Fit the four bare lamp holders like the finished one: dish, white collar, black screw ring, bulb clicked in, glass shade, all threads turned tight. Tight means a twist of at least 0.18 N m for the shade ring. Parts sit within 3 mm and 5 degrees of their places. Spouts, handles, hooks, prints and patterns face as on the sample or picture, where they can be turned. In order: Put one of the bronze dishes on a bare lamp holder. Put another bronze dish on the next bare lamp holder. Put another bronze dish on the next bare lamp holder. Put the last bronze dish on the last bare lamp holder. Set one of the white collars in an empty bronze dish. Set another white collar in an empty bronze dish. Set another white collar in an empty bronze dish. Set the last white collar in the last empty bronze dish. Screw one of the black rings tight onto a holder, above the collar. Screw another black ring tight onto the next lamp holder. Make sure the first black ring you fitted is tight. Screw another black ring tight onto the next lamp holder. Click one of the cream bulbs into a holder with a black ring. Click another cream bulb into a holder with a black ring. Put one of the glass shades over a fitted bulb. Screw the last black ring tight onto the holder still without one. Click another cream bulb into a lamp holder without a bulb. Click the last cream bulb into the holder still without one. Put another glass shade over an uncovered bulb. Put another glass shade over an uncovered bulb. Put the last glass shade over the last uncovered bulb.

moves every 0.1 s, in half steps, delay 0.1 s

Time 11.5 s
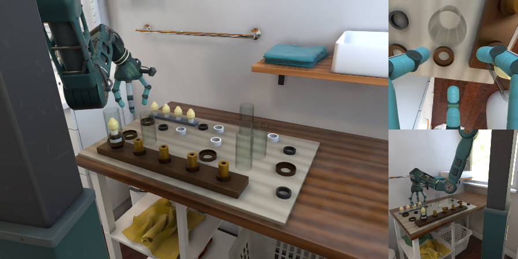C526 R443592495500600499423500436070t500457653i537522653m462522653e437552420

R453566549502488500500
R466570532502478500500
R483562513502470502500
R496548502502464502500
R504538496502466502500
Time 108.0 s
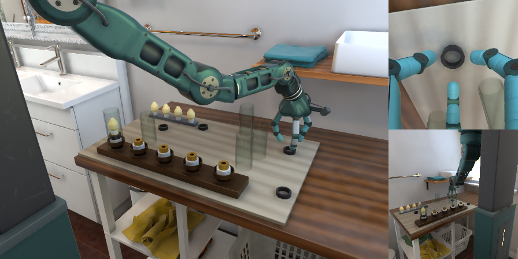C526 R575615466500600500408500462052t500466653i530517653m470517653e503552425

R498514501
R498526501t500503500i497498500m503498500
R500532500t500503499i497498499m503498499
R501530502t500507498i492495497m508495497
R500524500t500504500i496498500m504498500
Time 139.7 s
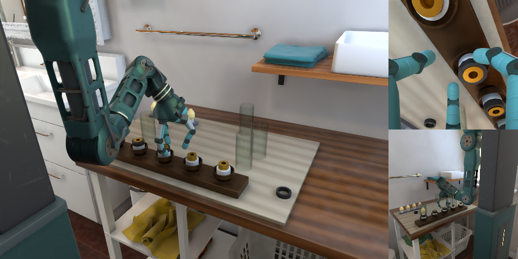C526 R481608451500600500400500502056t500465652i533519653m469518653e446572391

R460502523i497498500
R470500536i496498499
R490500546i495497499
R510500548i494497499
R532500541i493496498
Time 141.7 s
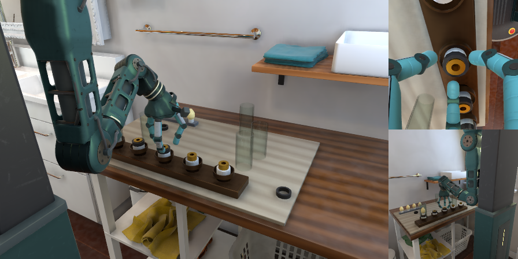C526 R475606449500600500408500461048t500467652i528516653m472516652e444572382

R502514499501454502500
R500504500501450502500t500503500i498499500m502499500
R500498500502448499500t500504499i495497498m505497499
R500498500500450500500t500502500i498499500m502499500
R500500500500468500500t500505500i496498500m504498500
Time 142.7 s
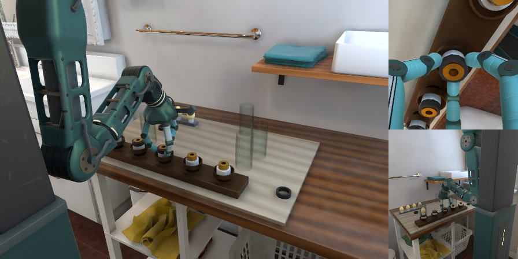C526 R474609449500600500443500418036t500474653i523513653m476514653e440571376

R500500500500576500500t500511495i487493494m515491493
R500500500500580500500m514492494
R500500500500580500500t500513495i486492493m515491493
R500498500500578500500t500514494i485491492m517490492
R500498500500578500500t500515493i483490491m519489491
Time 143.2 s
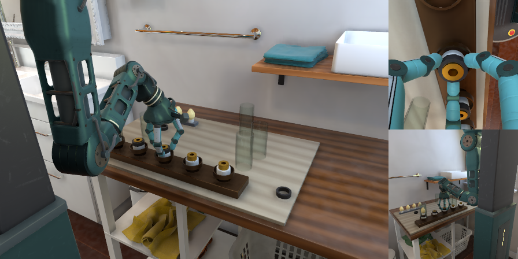C526 R474609449500600500405500469034t500475652i521512652m478513652e444572382

R501498502500576500500
R502498503500550500500t500516493
hold
R502500499500506500500
hold
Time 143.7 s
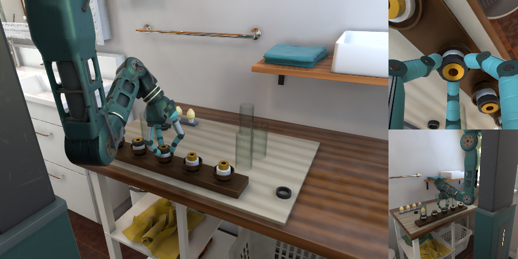C526 R474609449500600500401500516033t500475652i521512652m478512652e446572390

hold
Rt500511496i487492494m514491494
R500498500t500504498i495497498m505497498
Rt500499500i501500500m499500500
Rt500499500
Rt500498500i501501500m499501500
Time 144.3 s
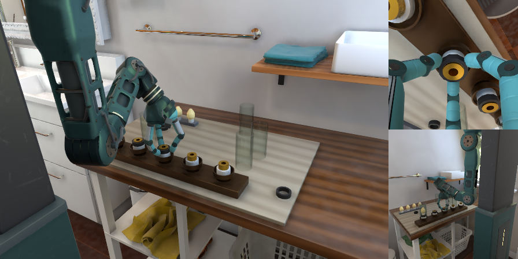C526 R474609449500600500402500517036t500474652i523513652m477513653e446572390

Rt500498500i502501500m499501500
Rt500497500i503502500m497501500
hold
Rt500498500
Rm499501500
Rt500499500
Rt500499500
Ri501500500
hold
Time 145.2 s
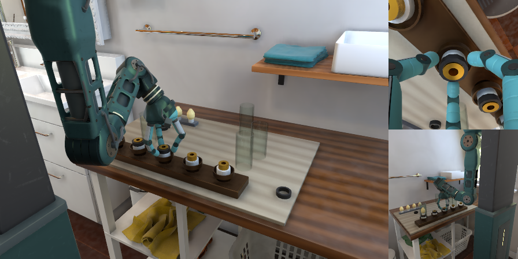C526 R474609449500600500402500518045t500469652i527515652m473515653e446572390

hold
R500486500500498500500
R498472501500494500500
R496470505500486500500
R492478506500476500500
R489484509500468500500
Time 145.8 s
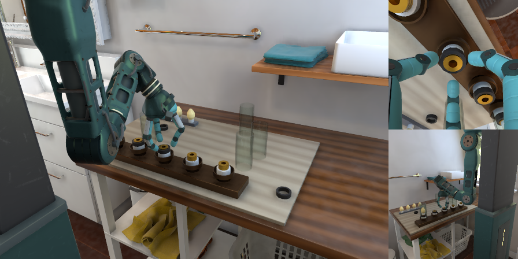C526 R474604449500600500401500511045t500469652i527516652m473515653e446572391

R486490511500464500500
R484492512500464500500
R480492513500466500500t500498500i502501500m498501499
R474488515500464500500
R466486519500464500500m499501500
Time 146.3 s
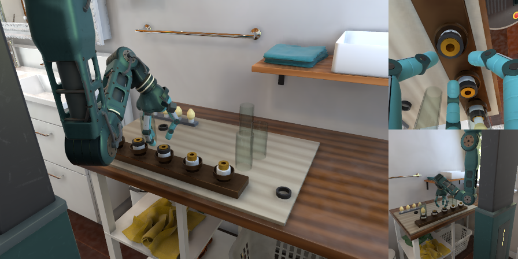C526 R469601452500600500402500479047t500468652i528516652m473516652e446572390

R463488521500464500500
R462494519500466500500
R466502519501466502500
R469506516501464502500
R471510515500464500500
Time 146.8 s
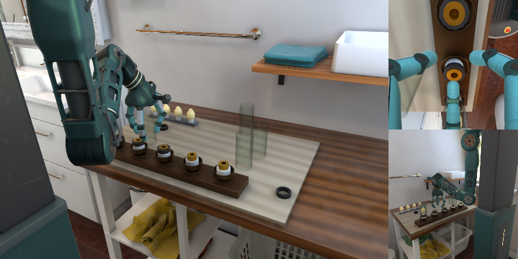C526 R460600458500600500415500448049t500467652i529517652m472516653e446572390

R473512514500466500500
R477516513501470502500
R480518510501476502500
R486520508500484500500
R491520505500490500500
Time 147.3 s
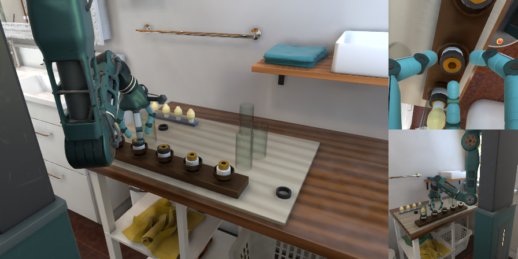C526 R453604461500600500432500427049t500467652i529517652m472516653e446572388

R496514501
hold
hold
hold
R501506502
R501514502
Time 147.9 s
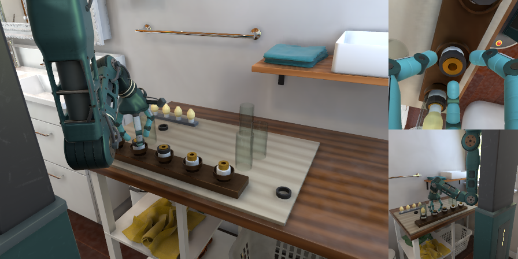C526 R453606461500600500434500425049t500467652i529517652m472516653e446572386

R500514500
R500510500t500502500i498499500m503499500
R500506500t500504500i496498500m504497500
R500504500
Rt500504500i496498500m505497500
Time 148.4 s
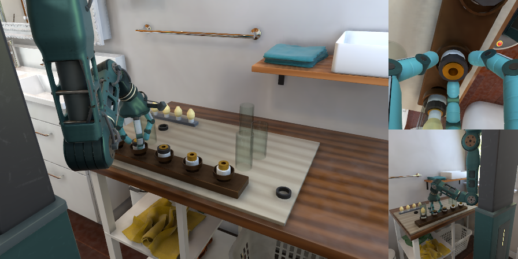C526 R453609461500600500434500425045t500469652i527516652m474515653e446572386

Rt500504500i496498500m504497500
Rt500504500i496498500m505497500
R502500499500506500500t500504500i496498500m500500499
R502500499500534500500t500502499i497498499m504498498
R500500500500566500500t500507497i491495496m512493495
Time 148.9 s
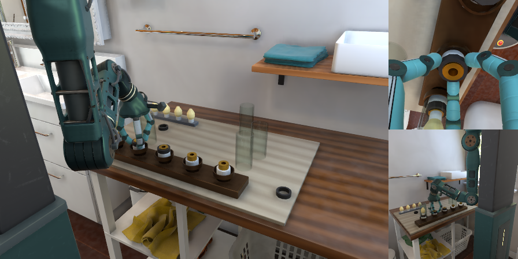C526 R453609461500600500431500428036t500474653i522513653m477514653e446572386

R500500500500582500500t500513494i485491492m519489491
R501500502500580500500t500512496i487493494m517490493
R501500502500552500500t500513495i486492493m518490492
Rt500513495i484491493m519489491
Rt500514494i483490491m519488490
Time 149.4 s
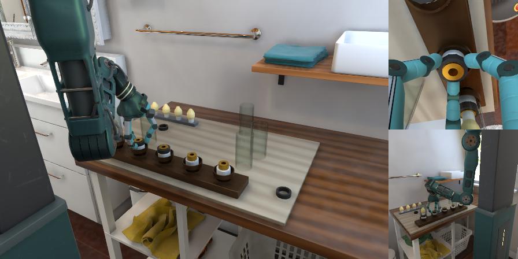C526 R453609461500600501403500477033t500475652i521512652m479512652e445572395

hold
Rt500510496i487492494m515491493
Rt500504499i495497499m505497498
Rt500499500i501500500m499500500
Rt500499500i501501500m499501500
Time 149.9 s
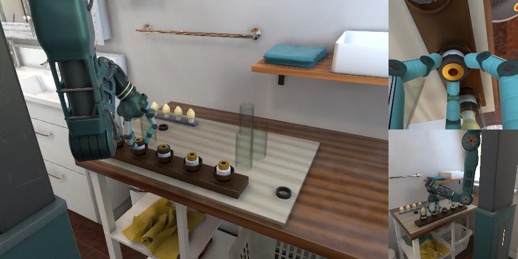C526 R453609461500600501403500476034t500474652i522513652m478513652e445572395

Rt500498500i501501500m499501500
Rt500498500i502501500m499501500
Rt500497500i503502500m498501500
hold
Rm497502500
Rt500499500m498501500
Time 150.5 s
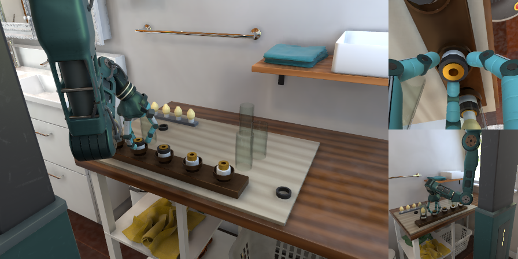C526 R453609461500600501403500477043t500470652i526515652m475515653e445572395

Rt500499500
hold
Ri501500500
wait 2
R502484499
R506470501500502500500
R523462507500508500500
R545460516500512500500t500497500i502501500m497501499
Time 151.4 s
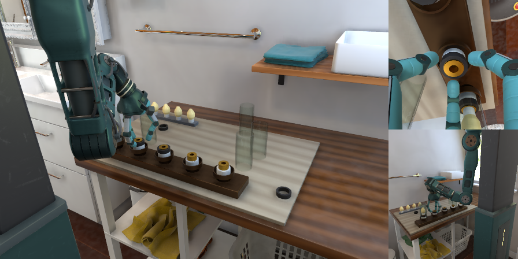C526 R453606461500600501402500478045t500469652i527516652m473515653e445572396

R566460530500518500500
R577462541500522500500i502501500m498501500
R575472558497522500500
R565482574499516498500
R544496590
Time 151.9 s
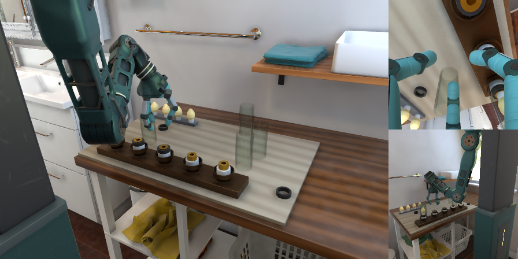C526 R468597468500600501400500492050t500466652i529517652m471517652e447569411

R525510597502498499500
R510520598502484499500
R503526599502474499500
R495532595502466499500
R489536590502464499500
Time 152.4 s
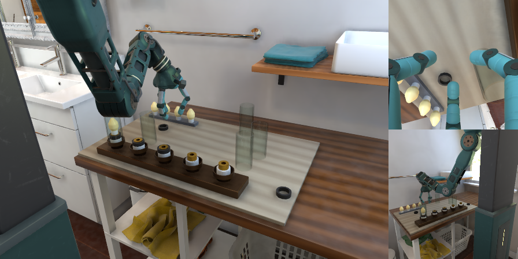C526 R477598493500600500400500490051t500466652i529517652m471517652e451561431

R476540584503466500500
R466544577503470500500
R454546555503480500500
R450544534
R461536515
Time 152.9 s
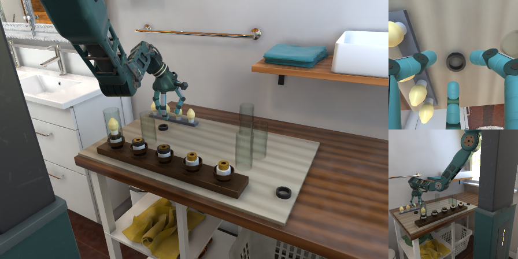C526 R471610516500600500408500462051t500466652i529517652m471517652e450553444

R478526504
R491514502
R499506498500500500500
hold
hold
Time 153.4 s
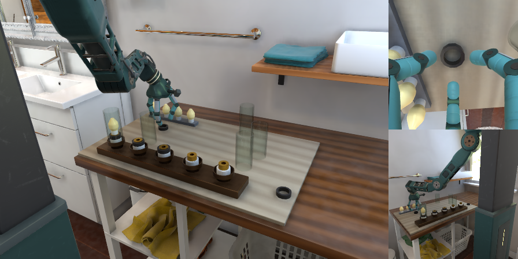C526 R465616518500600500408500461051t500466652i529517652m471517652e447551445

R501512502
R503524500t500502500i498499500m502499500
R503530500t500501500
R501530502t500505499i493496498m507496498
R500522500t500504500i497498500m504498500
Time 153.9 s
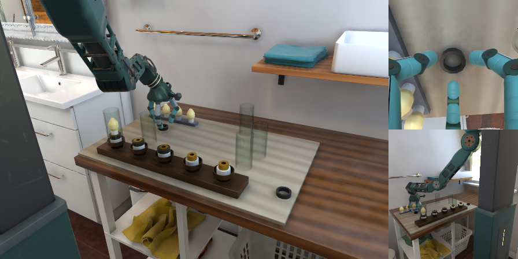C526 R466619518500600500408500461049t500467652i528516652m472516652e447551446

R500512500i497498500m504498500
R500506500t500503501i498499501m502499501
Rt500504501i497498501m503498501
Rt500504500i497498500m504498500
Rt500501500i499500500m505497500
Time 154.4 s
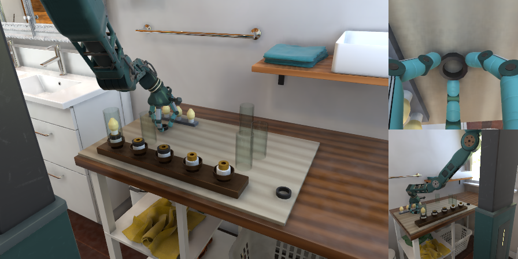C526 R466623518500600500408500461037t500473653i524514652m477513653e447550447

Rt500505498i494496497m507496497
R502498499t500510496i488493494m512493494
R502494499t500514494i483490492m517490491
R503484498
R507476492500496500500
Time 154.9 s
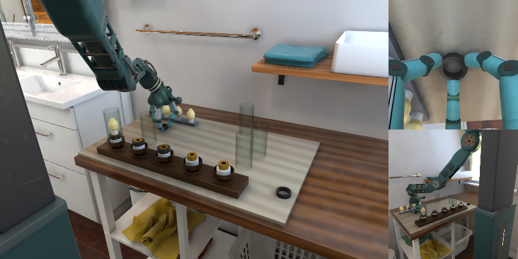C526 R466623518500600500408500461034t500475652i522513652m479512652e447550447

R519468475500492500500
R531462456500488500500
R543462434500486500500
R551462422500486500500
R548464415
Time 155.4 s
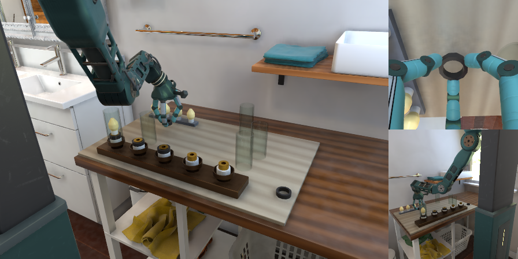C526 R472614509500600501411500454033t500475652i522513652m479512652e450559435

R542466414
R537470411498504501500
R533472409497508500500
R531474406499508498500
R528474405500506500500
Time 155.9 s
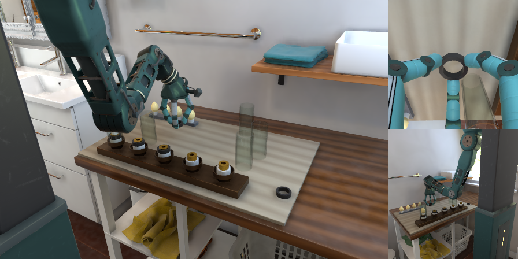C526 R483605486500600500412500453033t500475652i522513652m479512652e452568416

R527476404
R527480404
R525484402
R524488403
R524494403497502500500
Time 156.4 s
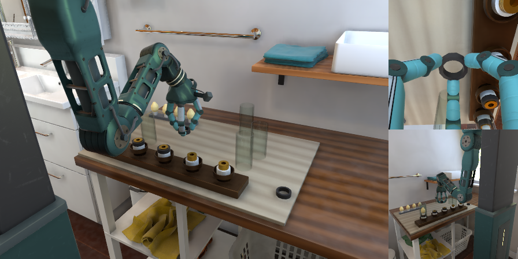C526 R490599460500600501410500456033t500475652i522513652m479512652e450572398

R525500408499506498500
R520508424499508498500
R513516442500508500500
R508522468500506500500
R503522488
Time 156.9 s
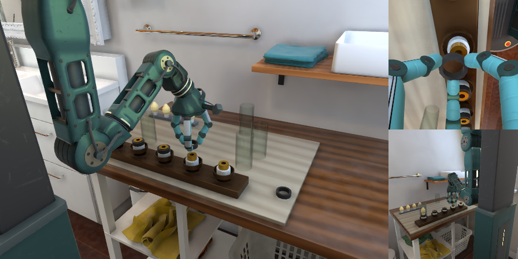C526 R496600438500600501408500460033t500475652i522513652m479512652e442572385

R500514500497500500500
hold
R500502500
hold
hold
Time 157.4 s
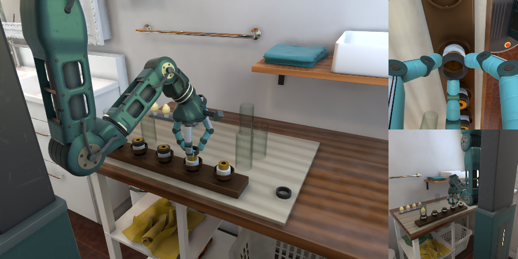C526 R496603436500600500408500461033t500475652i522513652m479512652e440572383

hold
R498502501
R498504501
R499504498
R499504498
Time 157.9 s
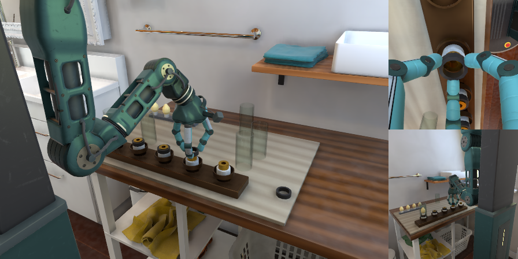C526 R496604436500600500408500461033t500475652i522513652m479512652e440572383

R500504500
R501506502
R501510502
R500508500
hold
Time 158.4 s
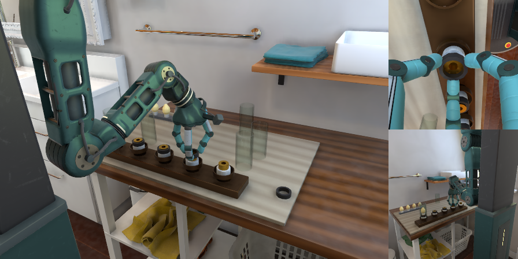C526 R496606436500600500408500461033t500475652i522513652m479512652e440572382

hold
R500502500
R500504500500504500500
R500504500500524500500
R502500499500544500500
R502500499500554500500
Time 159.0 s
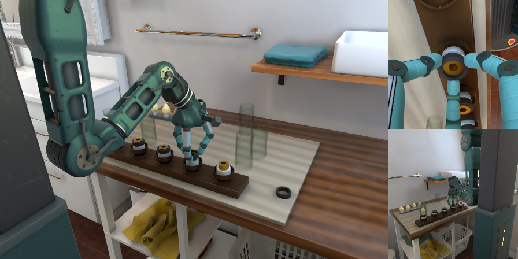C526 R496607436500600500404500472033t500475652i522513652m479512652e440572382

R500500500500552500500t500510496i489492495m512493494
R500500500500534500500t500503499i496497499m504498499
Rt500499500i501500500m499500500
R500498500t500499500
Rt500498500i501501500m499501500
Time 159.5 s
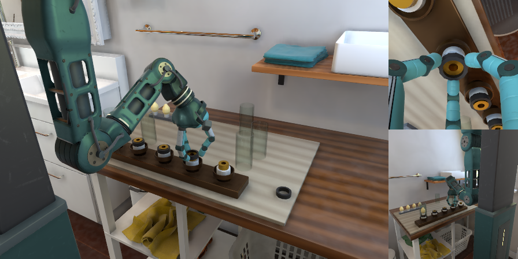C526 R496606436500600500400500502036t500473652i523513652m477513653e443572386

Rt500498500i502501500m498501500
R503500500t500494500i505503500m494503500
R511502504t500493500i507504500m492504500
R516504511t500494500
R498504527
R480502543
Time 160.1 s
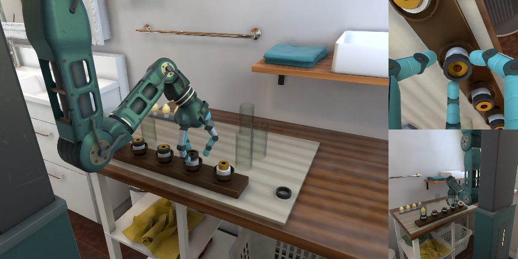C526 R498607437500600500400500502052t500466652i530517652m470517653e444572387

R484500551
R502500552i496498499
R526500543i494496499
R544500531i492495499
R558500506i491495499
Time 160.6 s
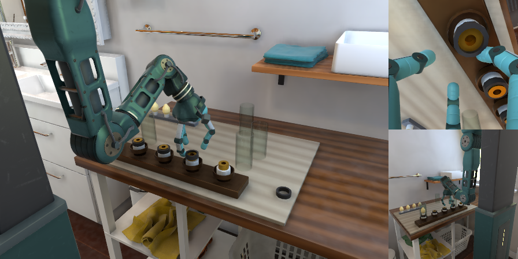C526 R496607449500600500400500502059t500465652i537521653m469518653e449572395

R558502478i494496499
R540502457
R517502447i503501501
R491502449i505503501
R469502460i506503501
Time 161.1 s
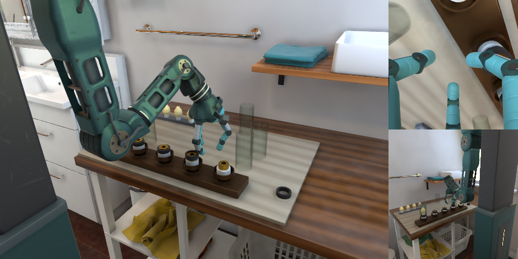C526 R507607444500600500400500502050t500465652i524514651m469518653e451572396

R458502479i507504501
R451502495i508505502
R452502517i504502501
R460502531
R477502543
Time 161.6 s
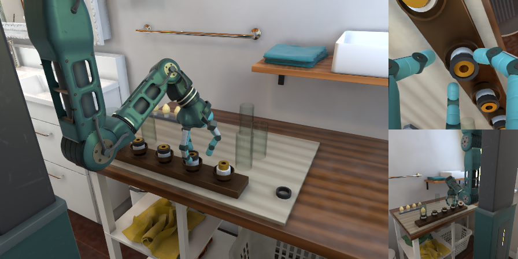C526 R498607439500600500400500501057t500465652i534520653m469518653e445572388

R498500547i498499500
R520500543i497498500
R538500533i495497499
R553500512i493496499
R563500490i491495498
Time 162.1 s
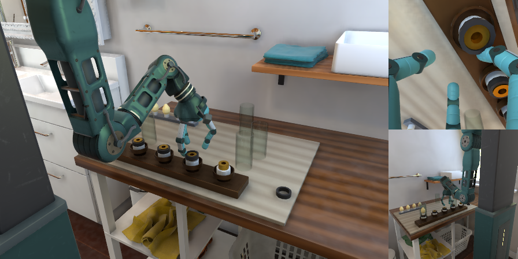C526 R497608450499600500400499502060t500465652i537522654m469518653e449572396

R550502464
R529502450
R500502444i504502501
R478502452i505503502
R461502469i506503502
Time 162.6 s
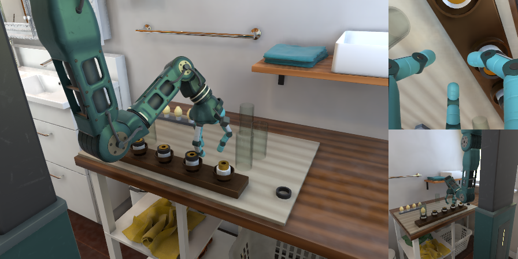C526 R507608442500600500400500502051t500465652i526515651m469518653e450572394

R455504487i507504502
R449504509i506504502
R456502524i502501501
R469502539
R490502546i497499499
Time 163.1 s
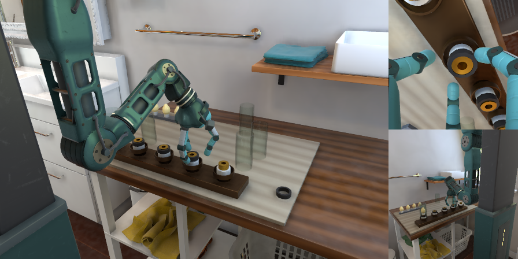C526 R496608440500600500400500501058t500465652i535520654m469518653e445572388

R511500544i496498499
R531500537i495497499
R547500522i493496498
R558500500i491495498
R558500470499498498500
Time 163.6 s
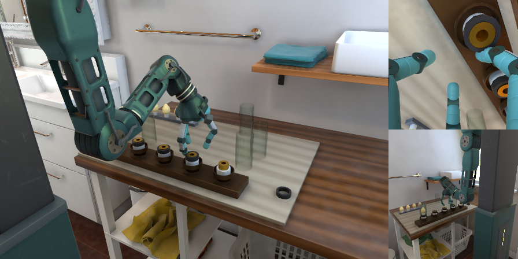C526 R498608451500600501400500503057t500465652i533519653m469518653e450572397

R542502453
R513502445
R487502447i504503502
R466502463i505503502
R458502479i507504502
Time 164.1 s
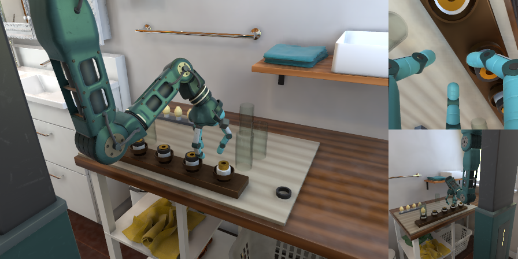C526 R506608441500600500400500502051t500465652i525515651m469518653e449572393

R468502492
R483502501i503502501
hold
Ri501500500
R498500501i499499499
